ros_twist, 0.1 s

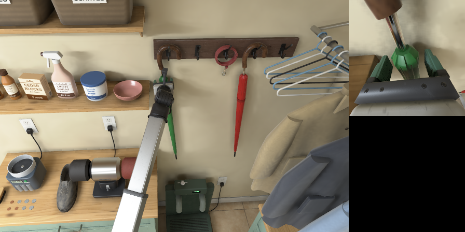R 1066 -345 562, 98 -3 -22, 0 -99 11, 74. Camera 31 -322 1303, 72 -6 -69, -6 -100 2

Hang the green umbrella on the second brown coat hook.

twist: {linear: {x: 0.000, y: -0.005, z: 0.000}, angular: {x: 0.00, y: 0.00, z: 0.00}}
gripper: {position: 0.034}
